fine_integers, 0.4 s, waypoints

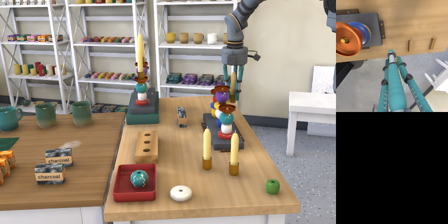R 680 -167 83, 1 0 -100, 100 -3 1, 26. Base. Camera -155 914 519, 71 -61 -35, -66 -75 -3
68011,-16736,8318,22485,21848,103,2600,0,0,0

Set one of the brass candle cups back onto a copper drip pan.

64634,-10927,17232,17971,25822,44,2212,-10,19,1
